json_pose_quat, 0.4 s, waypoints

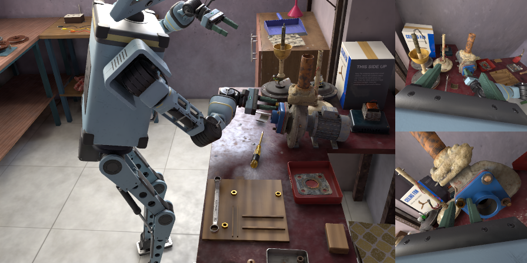R 606 -72 903, 91 -39 -15, -41 -81 -42, 27. L 491 167 1180, 64 -67 -39, -72 -69 0, 90. Base. Camera -49 -1456 1773, 18 82 -55, 97 -25 -6
{"right": {"position": [0.606, -0.072, 0.903], "rotation": [0.013, -0.693, 0.311, -0.651], "gripper": 0.027}, "left": {"position": [0.491, 0.167, 1.180], "rotation": [0.218, 0.765, -0.327, 0.510], "gripper": 0.090}, "base": [0.000, 0.000, 0.000]}

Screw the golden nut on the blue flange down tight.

{"right": {"position": [0.607, -0.072, 0.904], "rotation": [-0.274, -0.758, -0.023, -0.591]}, "left": {"rotation": [0.219, 0.765, -0.325, 0.511]}}
